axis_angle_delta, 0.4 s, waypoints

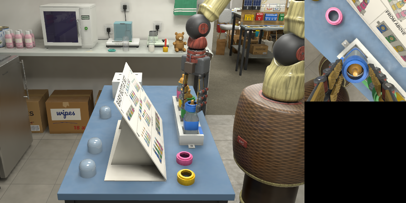R 435 -17 154, 0 0 -100, 50 -86 0, 54. Base. Camera 924 867 578, -32 -86 -39, -94 35 1

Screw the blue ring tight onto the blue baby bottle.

position: 0.0 0.0 -1.1; rotation: 0.27 -0.96 0.01 0.1; gripper: 4.2
